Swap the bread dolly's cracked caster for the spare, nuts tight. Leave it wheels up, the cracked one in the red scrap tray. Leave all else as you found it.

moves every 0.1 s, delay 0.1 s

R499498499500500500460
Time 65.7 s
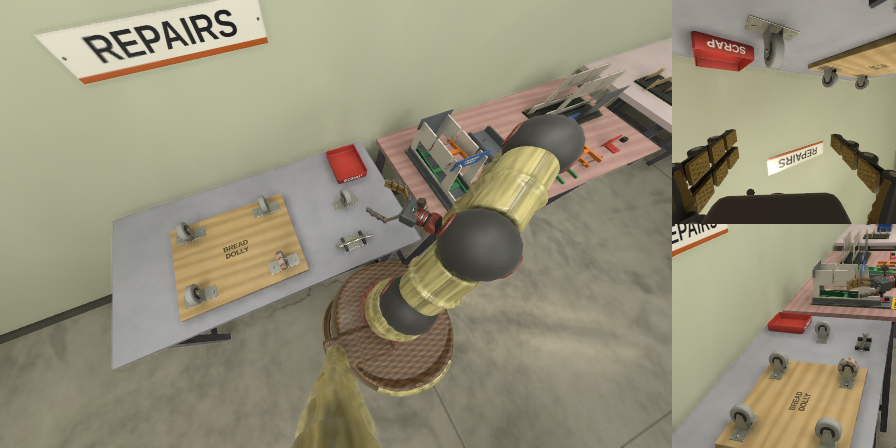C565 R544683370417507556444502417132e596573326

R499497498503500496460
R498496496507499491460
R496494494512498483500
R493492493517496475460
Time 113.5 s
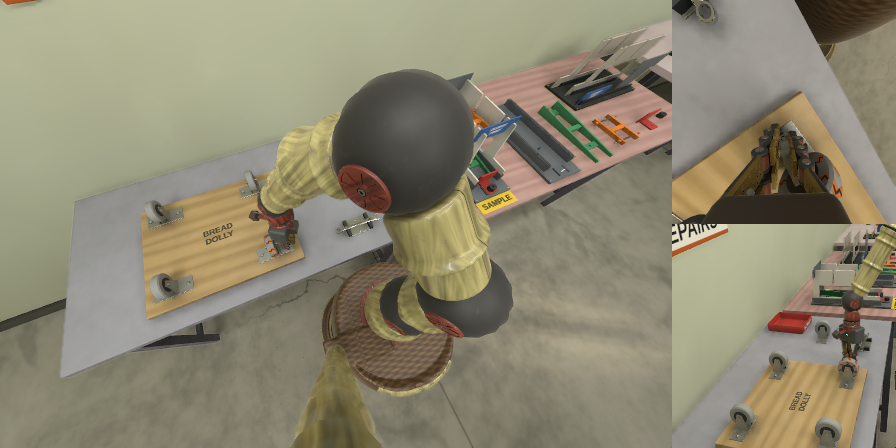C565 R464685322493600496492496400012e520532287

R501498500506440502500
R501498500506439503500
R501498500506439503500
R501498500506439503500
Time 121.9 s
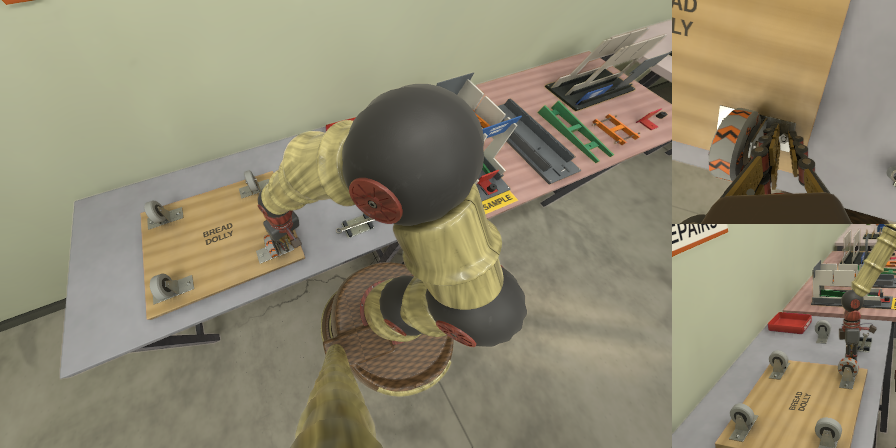C565 R464685322492600497571508570013e522534285

R503498498505439501500
R503498498505440501500
R503498498506440501500
R503498499506440501500
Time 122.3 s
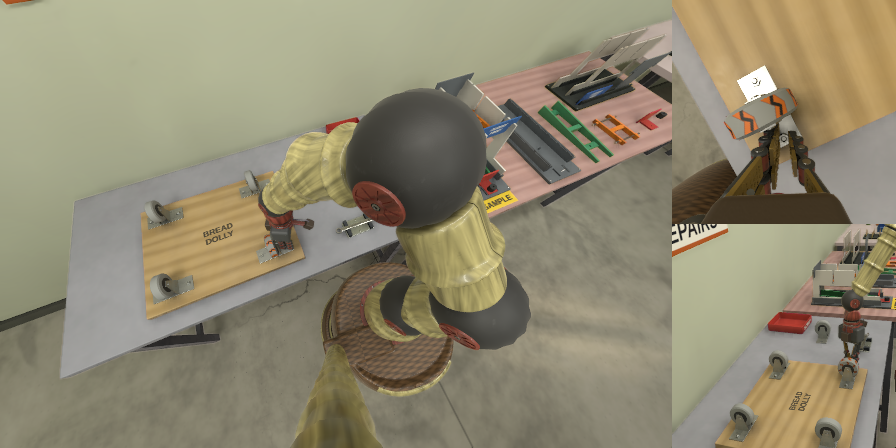C565 R464685322492600496492503600013e523535284

R503498499506440501500
R503498499506440502500
R503498499506439502500
R503498499506439502500
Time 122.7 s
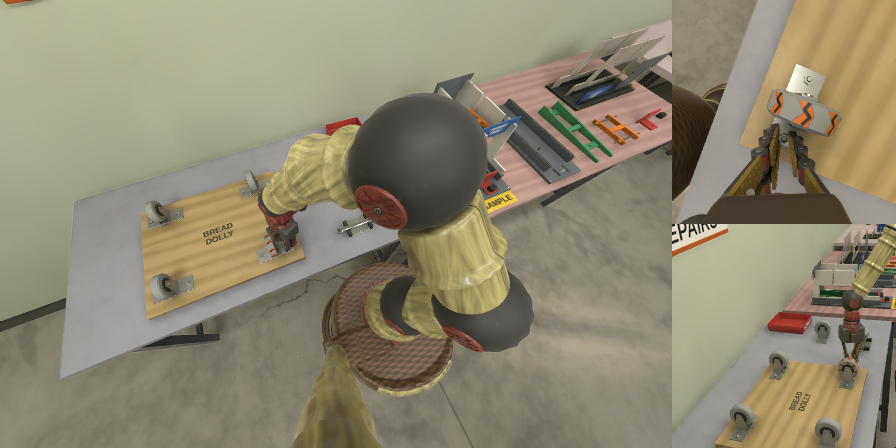C565 R464685322492600496419496558013e523535284

R503498499506441502500
R503497500505450502500
R503497500504461502510
R503497500503477501508
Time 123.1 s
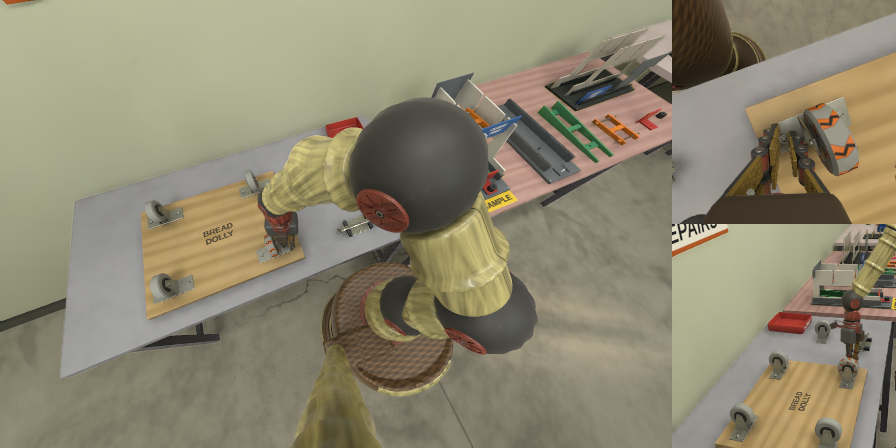C565 R464685322493600496402492484013e524536284

hold
hold
hold
hold
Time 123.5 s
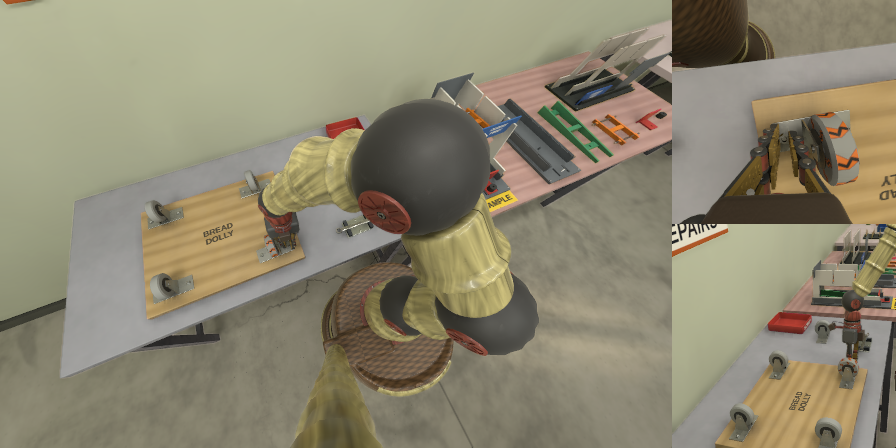C565 R464685322493600497405492471016e524536284

hold
hold
R500499499500501500500
R500495499499505500500
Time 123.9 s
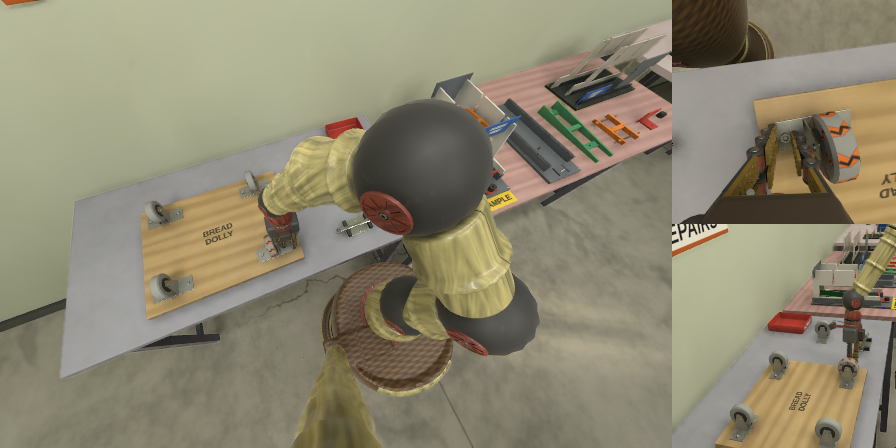C565 R464685322492600497405492471021e524536283

R501491499499513500500
R502491499498531500500
R502495499496549499500
R501498500495559499500
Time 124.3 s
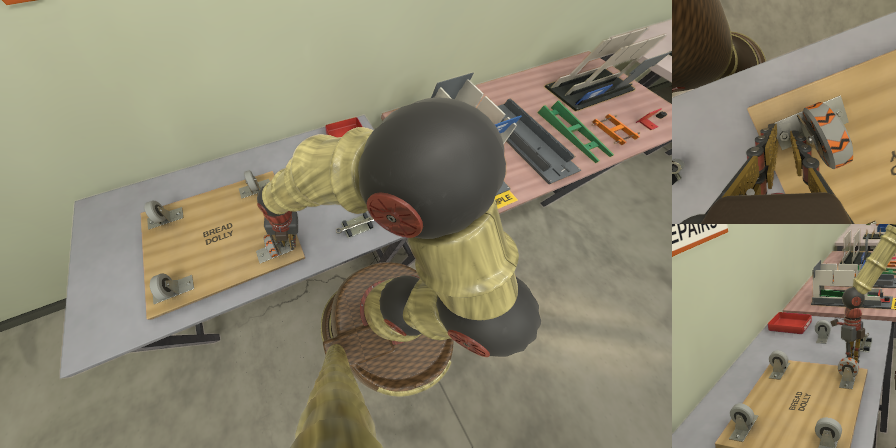C565 R464683322492600497400492502021e525535282

R500499500495561498500
R501499499495561498500
R502498499495561499500
R503498500495561499500
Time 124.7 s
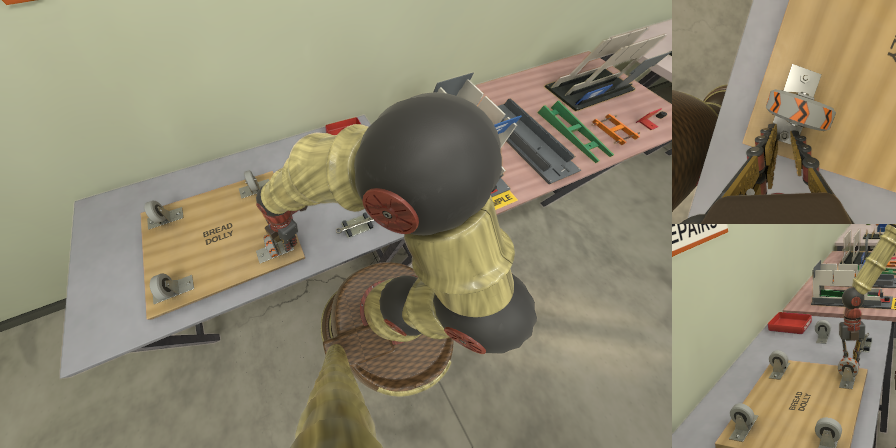C565 R464683322493600497438498578021e524534283

R503498500494561499500
R502499500494561499500
R502498500495560498500
R501498499495560498500
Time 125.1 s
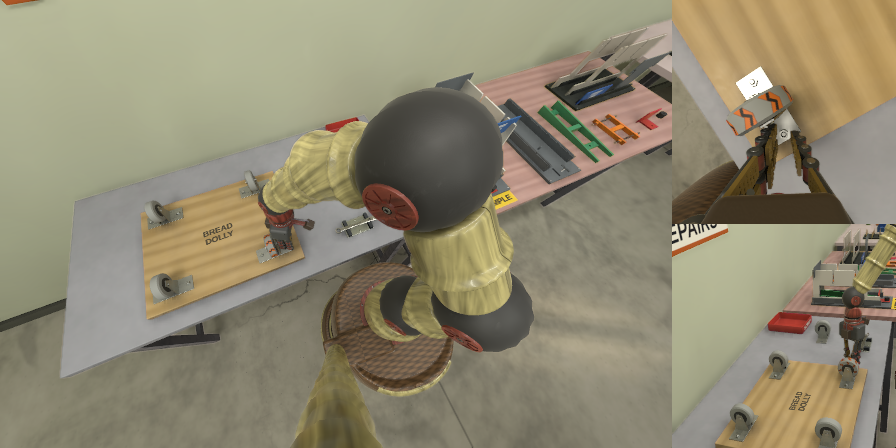C565 R464683322492600497520505598021e524534283

R500498499495561498500
R501499499495561499500
R501498499495561499500
R502498499495561499500
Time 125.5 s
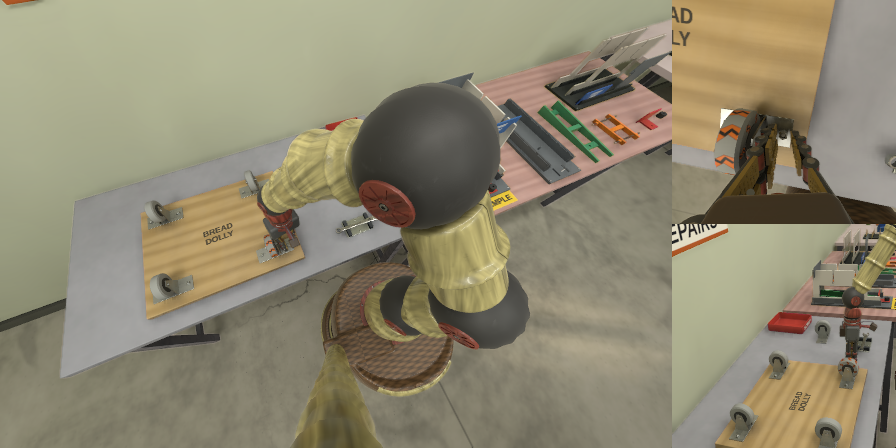C565 R464683322492600497588508547021e524533284

R502498500495561498500
R502499500495561498500
R501499500495561499500
R500499499495561499500
